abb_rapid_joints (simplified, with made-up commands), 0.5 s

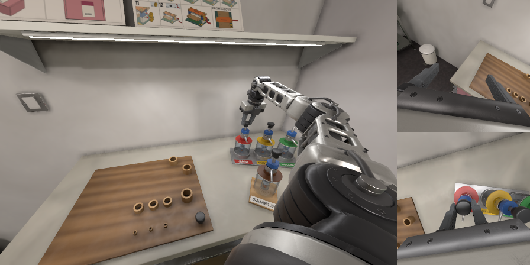R joints 94 88 -81 55 -98 87 1, 347 -719 1075, 19 -13 -97, -56 -83 0, 33. L joints 129 81 -116 139 -122 57 59, 450 247 1169, 82 -17 -54, -20 -98 1, 110. Torso joints 468. Base. Head -48 29. Camera 101 -68 1368, 59 -65 -48, -74 -67 0
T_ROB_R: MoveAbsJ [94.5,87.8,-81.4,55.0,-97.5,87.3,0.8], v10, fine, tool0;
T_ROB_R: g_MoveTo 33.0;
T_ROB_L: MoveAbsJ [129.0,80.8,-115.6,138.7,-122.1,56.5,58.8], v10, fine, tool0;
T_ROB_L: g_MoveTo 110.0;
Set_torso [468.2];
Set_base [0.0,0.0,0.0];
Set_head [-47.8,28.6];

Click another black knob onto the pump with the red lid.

T_ROB_R: MoveAbsJ [94.3,88.2,-81.4,55.5,-97.3,87.1,0.9], v10, fine, tool0;
T_ROB_R: g_MoveTo 23.0;
T_ROB_L: MoveAbsJ [128.9,80.9,-115.7,138.8,-122.3,56.4,58.9], v10, fine, tool0;
Set_base [0.1,-0.1,0.0];
